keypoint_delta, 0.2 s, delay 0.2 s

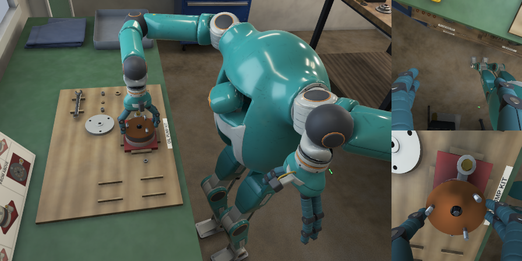R -141 743 775, 1 100 0, 90 0 44, 96, tips 0 -58 146, 12 55 147, -12 55 147. L 238 557 358, -1 100 -1, -43 0 90, 126, tips 0 75 145, 12 -74 147, -12 -74 147. Base. Camera 822, 5 69 72, 100 -7 0

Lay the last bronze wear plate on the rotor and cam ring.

R500501500491500496509499504t500495500i500506500m500506500 L500500500 B500500500
